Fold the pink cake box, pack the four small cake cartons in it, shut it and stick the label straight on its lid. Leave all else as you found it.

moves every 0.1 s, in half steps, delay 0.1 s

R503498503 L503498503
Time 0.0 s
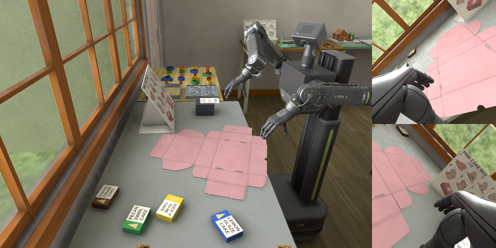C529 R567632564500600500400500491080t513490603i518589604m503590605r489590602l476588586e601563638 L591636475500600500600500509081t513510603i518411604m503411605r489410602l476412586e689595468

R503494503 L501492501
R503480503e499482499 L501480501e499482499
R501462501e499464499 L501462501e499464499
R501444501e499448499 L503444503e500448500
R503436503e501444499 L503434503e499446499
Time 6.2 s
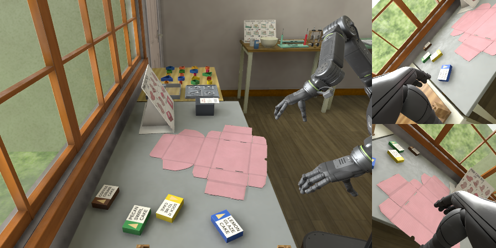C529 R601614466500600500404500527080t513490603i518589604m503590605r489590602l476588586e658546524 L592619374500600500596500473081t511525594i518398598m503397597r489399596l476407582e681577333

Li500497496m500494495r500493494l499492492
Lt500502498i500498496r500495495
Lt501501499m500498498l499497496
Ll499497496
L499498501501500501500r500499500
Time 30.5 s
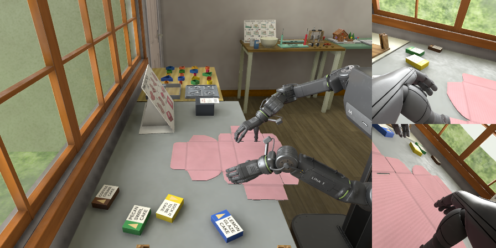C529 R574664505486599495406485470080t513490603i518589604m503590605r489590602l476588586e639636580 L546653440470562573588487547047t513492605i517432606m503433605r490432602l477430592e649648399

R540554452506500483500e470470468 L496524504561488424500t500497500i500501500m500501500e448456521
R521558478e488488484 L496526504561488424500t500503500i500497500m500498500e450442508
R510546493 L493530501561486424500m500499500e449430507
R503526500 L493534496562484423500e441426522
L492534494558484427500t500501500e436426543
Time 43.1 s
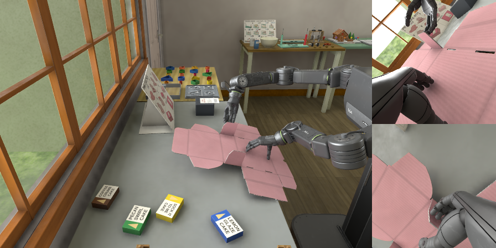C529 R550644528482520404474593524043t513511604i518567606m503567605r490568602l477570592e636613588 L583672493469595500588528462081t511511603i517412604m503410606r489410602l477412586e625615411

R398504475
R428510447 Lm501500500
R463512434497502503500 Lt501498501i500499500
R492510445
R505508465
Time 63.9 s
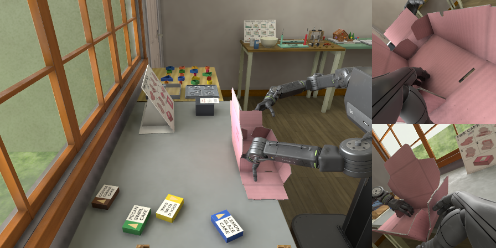C529 R604651546505535406401493492066t513500605i517579605m503579605r489579602l477579590e694632615 L571676466498600501497501400081t514523596i518399596m503395595r489399596l476405581e628616404

R495480436504488560500i501499500 Lt499491504i500504502m500503502
R497486432505490561500 Lt499492504r500497498l499493494
R497490429506494560500e491576440
R497492429506496560500e488574435
R497498423509496563500i501501501e487572427 Lt499493503i500503502m500502502l500498498
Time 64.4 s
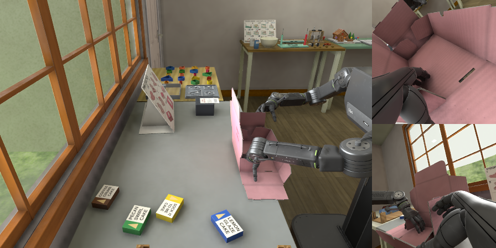C529 R603647532495538408414451484065t513500605i518577605m503579605r489579602l477579590e692651603 L571676465498600501496501400081t514523596i518399597m503395595r489398595l476402578e628616404

R497506418513496570500e487576413 Lt499494503
R496518419516496564500 Lt499495503
R495526433517496553500 Lt499494503r500505503l500504503
R485528451520496533500
R470526468526496514500i499500499 Li500503501r500499499l500498498
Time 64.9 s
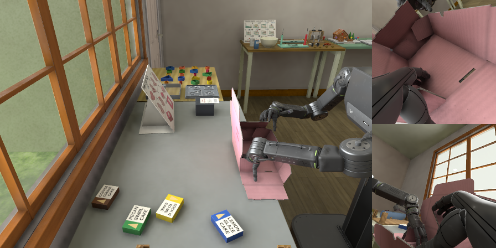C529 R602650517480542411445420475065t513500605i519578606m503579605r489579602l477579590e690665586 L571676466498600501496501400081t514523596i518399597m503396595r489399596l476405580e628616404

R461522479531498501500
R459520486534500495500t499503500i499501500m500498500r500496500l500497501
R469522488540500493500t499507500i500499500m500497500r500495500 Lt500492504i500504502r500504503l500501501
R479528487550498492500t498505500 Lr500502501l500501501
R488534490560496491500t498502500i500498500m500497500r500500499l500498500 Lr500504503l500502502
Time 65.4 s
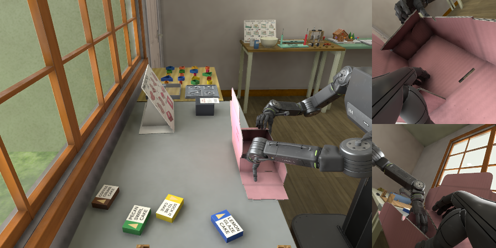C529 R595655513481562424446428455060t515505605i518578605m504578605r490576602l477575592e679661589 L571676465498600501497501400081t513523596i517399596m503395595r489399596l476404579e628616404

R490538495564494489500r500499500
R494536505567488490500t497498500
R497532514567478492500t496497500 Lm500503502r500498498l500496496
R502526520567470492500t496496500
R508520526565464494500i500501500r500499500
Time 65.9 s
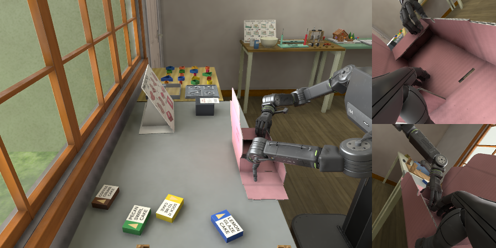C529 R595663514491591460449461423056t517508605i518577605m504575605r490576602l478571593e666649596 L571676465498600501496501400081t513523596i517399597m503395595r489399596l476404579e628616404

R502514526555458495500t496494499m500503500r500503500l499509497 Lm500503502r500504502l500502502
R489510521540450498500t496498499i500499500m500498500r500499500l499501499
R475508515525442501500r500499500l499499499e438460478 Li500503502
R469506510518438502500r501499500l499497500e436450478
R462508509516450502500t498496500i500502500m499500500l500505499e438446478 Li500504502
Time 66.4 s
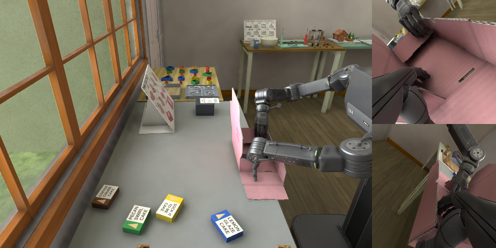C529 R594666519499600490480490403059t514505604i518576605m504577605r489577602l478570593e653641593 L571676466498600501496501400081t514523596i517399597m503395595r489401596l476405581e628616404

R452512510514470500500m499502501r500502500l499510497e447452476 Lt499493504r500498499l500496496
R447518508511488500500t500496500i499502500e457462477 Lt499494503i500503502m500502502r500497498
R449522510508496500500i499501500m499501501l499506498e465468480
R456522508506500500500m499500500l500503499e474474484 Lt499495502i500503501
R461518511e481480488 Lt499496502i500502501
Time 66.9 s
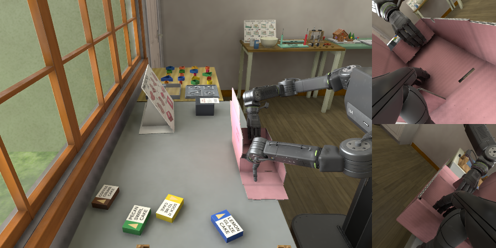C529 R584669522500600499498499400067t512500604i518580605m504580606r489579602l477579590e642631588 L571676465498600501496501400081t514523596i517398597m503395595r489398595l477404579e628616404

R469514510i499499500m498499500e486484491 Lr501505503l500502501
R476510509i499498500e489486494
R481506506 Lt499494503i500503502
R490504504m499498500
Ri499498500m499497500
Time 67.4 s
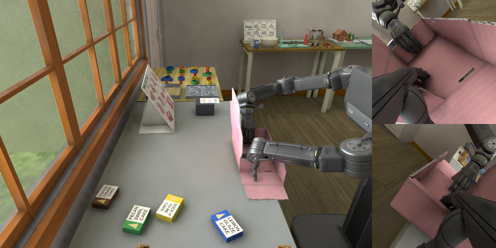C529 R579671523500600500498500400067t513500604i518580605m503580606r489579602l477580590e639627586 L571676466498600501496501400081t514523596i517398597m503395595r490401597l477408583e628616404

Ri499497500 Lt499495503i500503501
Rm500497499 Lt499496502i500502501
Lt499498501i500501500m500501501r500497498l499493494
hold
Rt502513500i500501500m500501500r500488500l498498501 Lr500499500l499497497
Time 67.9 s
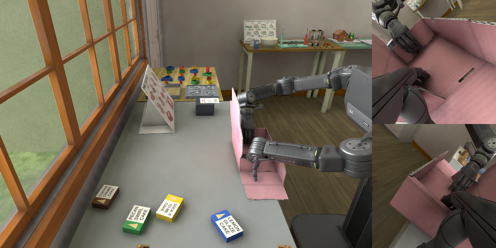C529 R579671524500600500498500400066t513500604i518579605m503579605r489579602l477580590e638627586 L571676465498600500496500400081t514523596i517398596m503395595r490399596l477405581e628616404

Rt503526500r499488501l497489504 Lt499497502i500502502r500504503l500502501
Rt502523501i500492501m500493501r497488500l498487504 Lt499495502i500503502m500502502
Rt502519500i500486501m500490501r496487499l498487503 Lt499494503i500504502m500503502
Ri502492502m499494503r497486498l500487502 Lt499495503m500502502
Ri502491501m499491501r498486498l499489501
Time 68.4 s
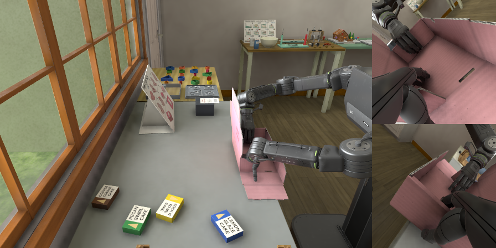C529 R579671523500600500498500400033t515526605i518571606m503572606r486568602l473565594e638627586 L571676466498600501496501400081t514523596i517398597m503395595r490399597l477408583e628616404

Rt501509498i501491501m500490501r500488498l500491500 Lr500501500l499495496
Rt500511497i500489500m500489499r501490498l499493500 Lr500498498l499493494
Ri499488499m500489499l499492500 Lt499495502i500502501
Rt499513496i498486498m500488498l501490499 Lt499496501r500498498
Rt499514496m501488497l503490499 Lt499497501i500502501
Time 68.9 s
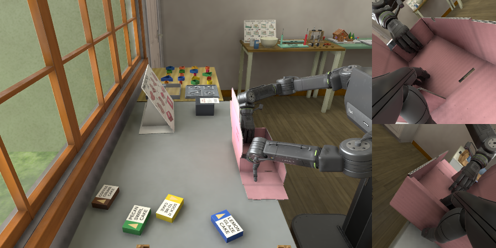C529 R579671523500600500498500400024t515526606i520562607m502562607r484561602l471557595e638627586 L571676465498600500496500400081t514523597i518398596m504395595r490398595l476403579e628615404

Rt499516495i499489498m501489497 Lt499496502r500505503l500503502
Lt499495503i500503502
Lt499493503i500504502m500503502
Lt499492504i500505502
Rt497506499r501496499 Lt499491504
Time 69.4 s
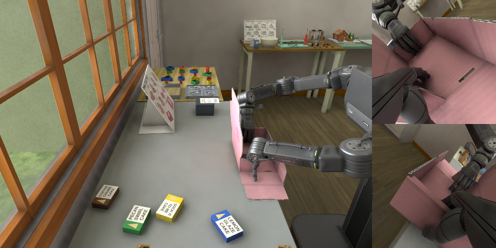C529 R579671523500600500498500400019t515526605i519558607m503558607r485557601l472554595e638627586 L571676466498600501496501400081t514523596i518399597m504395595r490400597l477408582e628616404

R497498503494502500500t497510498r501494498 Lt499492504
R497496503487502501500t497514496r501493498
R497494506482502501500t497518494r501493498
R497494506476502501500t496518494
R496494504482502501500t496519494m501493498 Lt499493503i500503502r500497498l499493494
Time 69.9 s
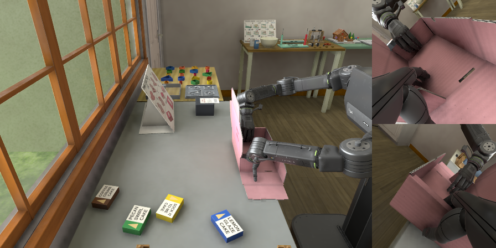C529 R579671524500600493498493400015t514527605i519555607m503555606r485554601l472553595e639628587 L570675465498600501496501400081t514522596i518399596m504395595r490400597l477408583e628615404

R496494501487502501500
hold
hold
Lt499495503
Rt495503498i499499499m500498498r502496499l502497499
Rt494504498i499489497m500489496r504494501l503501499 Lt499493503r500505503l500504503
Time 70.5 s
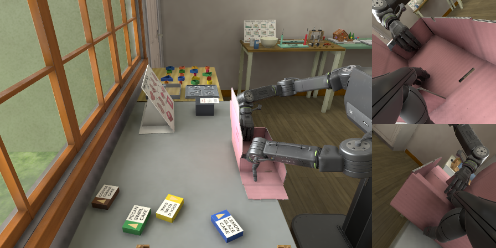C529 R579671524500599487498487401011t513529605i519553606m503553606r485553601l472553595e641630588 L570676465498600501497501400081t514523596i517398596m503395595r490397595l476402578e628616404

Rt494506496 Lt499492504i500504502m500503502r500501500l500499499
Rt494509496l502500500 Lt499491504i500505502r500499499
Rt495514495i499493498r502495499
Rt495518494r502495499 Lt499491505i500505503r500504503l500502502
Rt495522493 Lt499489505i500506503
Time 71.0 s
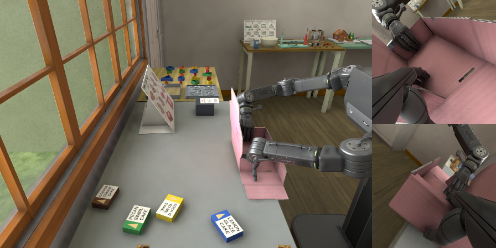C529 R579671524500599486497486401011t512526605i518550606m503550606r488550603l475553594e641630588 L570676466498600501497501400081t514522596i517398596m503395595r490398595l476402578e628616404

Lm500504503r500499499l500499499
Lr500498498l500497497
Lt499490504
hold
hold
Rt496501499i500497499m500496498r501498499l500502500 Lt499492504i500504502m500503502
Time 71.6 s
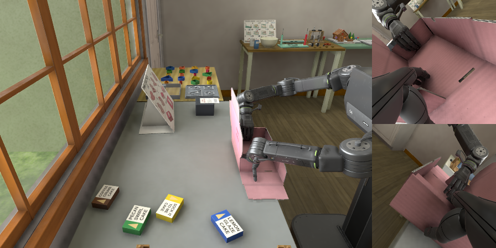C529 R579671524500599486497486401008t512529605i518550606m503550606r489550603l475553594e641630588 L570676466498600501497501400081t514522596i517399596m503395595r489398594l476403579e628616404

Rt498485499i500489495m501487493r502487494l502495499 Lt499493504
Rt497479500l504490498
Rt495470499r501489495l503491498 Lt499492504r500505504l500503502
Rt496474498i499493497l502495498 Lr500499500l500498498
Rt497478496i499493497m501492495 Lt499491504i500505503r500499499
Rt498481494i499493497m501492495l501499499 Lt499491504i500506503m500504503
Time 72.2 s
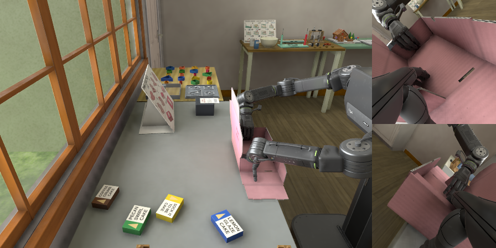C529 R578671523500599486498486401030t507500605i518543603m503543603r490543600l478545592e641630587 L570675465498600501497501400081t514522596i517398596m503395595r490399596l477405581e628615404

Rt498484494i499493497m501492495l502498498 Lt499489505r500505503l500502502
Rt499486493l502497498 Lt499490505
R500496506t499490494l502496498 Lt499491504
Rl502494497
Rm498493495 Li500505503m500504502
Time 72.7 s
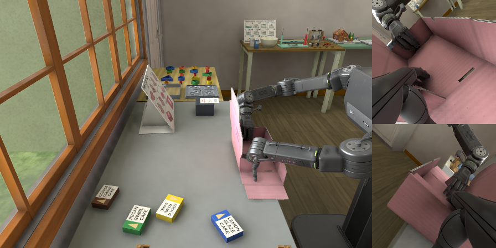C529 R578671523500599486498486401050t505478597i517541602m506541602r490542600l480543591e641630587 L570675465498600501496501400081t514522597i517398596m503394595r490400597l476405581e628615404

Ri500495497m498493495r501494497l502495497
Rm498493495r501493496 Lt499492504
R500498506501500501500r501493496l503496497 Lt499494503i500504502m500504502r500499499l500496496
R495510491508500500500 Lt499496502m500503502r500498498
R489520477517498501500m499494496l502496498 Lr500503502l500501500
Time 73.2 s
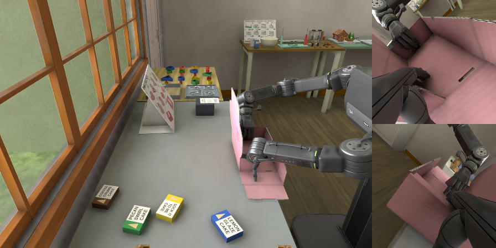C529 R578671522500599487498487401052t504475594i518540602m505540601r491540599l481541589e640630587 L570675465498600501496501400081t514522597i517398596m503394595r490399596l476404580e628615404

R491526478i499495497 Li500503502
R493528487503500500500i499496497m500496497r500496497
R496526496t500501501m500496496r500496497
R497528497t501501501 Lt499496503i501502501
Rt502501501m500496496 Lt499497502
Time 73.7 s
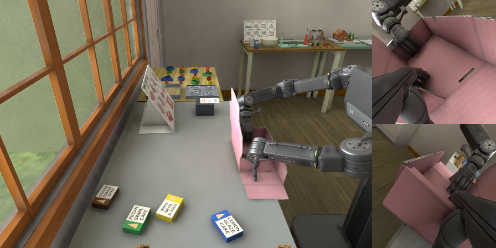C529 R577674520499600491499491400045t505475595i517533597m504533595r491533594l482537587e638631583 L571676466498600501497501400081t514523596i517399597m503395595r489400597l477408583e628616404

R500522497t503501501m500495496r500496497 Lt499498501i501501500m501501501r500498497l499493494
Rt503501501m500494495r500495496
Rt503500500m500494494r500494495 Lt499499500
Rm500494493r500494495 Lt499498501r500503502l500502501
Rt500499500i501506504m500505505r500506505l498503500 Lt499496502i501503502m501502502r500505504
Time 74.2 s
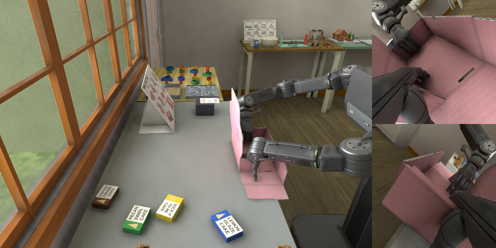C529 R577674520499600490499490400043t509476596i517533597m504531593r491530593l482537587e638631583 L571676465498600500497500400081t513522596i517398596m503395595r489398594l476403578e628616404

Rt497500500m500507507r500510507l498505501 Lt500494503i501504502m501503502
Rt495500500m500509507r500512507 Lt500492503
Rt495502500i501506504m500507506r500507505 Lt500492504
R500522497t496502500i501508504m500502503r500501502
Ri500510505m500499502r500497500l500501501
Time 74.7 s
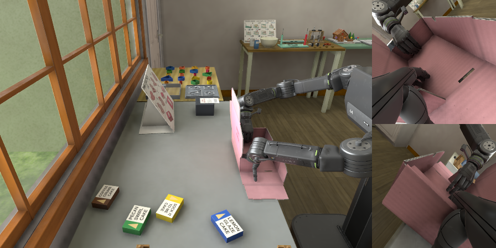C529 R577674520498600491499491400047t505477597i517536600m504538600r492542601l480542588e638631583 L571676466498600501497501400081t513522596i517399596m503395595r489400597l477408583e628616404

Rt500501500i500512505m500497501r500494498 Lt500495503r500497498l499493494
Rt504497499i500503502m500499500r500497499 Lt500495502
Rt507498500i501506503m500499500 Lt500496502i501502502
Rt509499501i501508504
Rt508501501i501509504m500501501 Lt500495502r500505503l500502502
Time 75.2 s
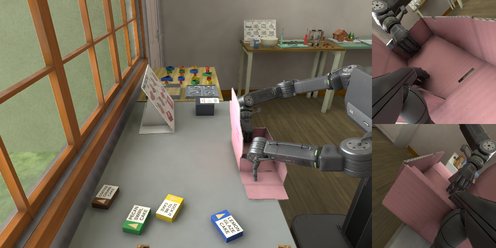C529 R577674520499600490499490400048t508475596i517537600m504536600r491537600l480543589e638631583 L571676465498600500497500400081t513522597i517398596m503395595r489398595l476403579e628616404

Rt504501501i501510505m500502502 Lt500496502m501502502
Rt499502501i501511505m499503502 Lt500497502i501503501
Rt492502501i501512505m499504503 Lt500497502i501502501
Lt500498501i501501500r500501500l500498498
Lt500496502i501502501r500497498l500496496
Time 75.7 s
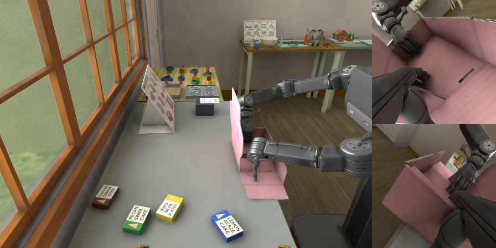C529 R577674520499600491499491400045t510479598i517537600m504536600r491538600l480543589e638631583 L571676466498600501497501400081t513523596i517399597m502396595r489400597l476405581e628616404

Rt497495496i500503502m500501500
R499526496t496494496i500503503m500501501
R500530497t496495496m501502502
R500530497t497498498i500505503
R500528497t497499498i501508504m501503502
R500512497t497501500i501511505m500504503
